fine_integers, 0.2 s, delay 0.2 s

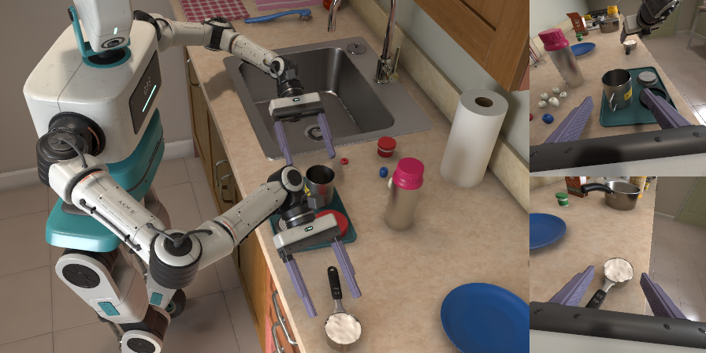R 598 -326 66, 47 -68 -56, -82 -58 1, 92. L 514 80 85, 38 -82 -43, -91 -42 0, 100. Base. Camera 557 -1013 1049, -10 72 -69, 99 15 0
59788,-32614,6594,21718,-11223,11501,9200,51446,8020,8500,19041,-12182,11951,10000,0,0,0

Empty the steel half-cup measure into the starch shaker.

61669,-35470,3438,21746,-11227,11485,9200,51440,7997,8468,19042,-12180,11943,10000,-8,-5,2
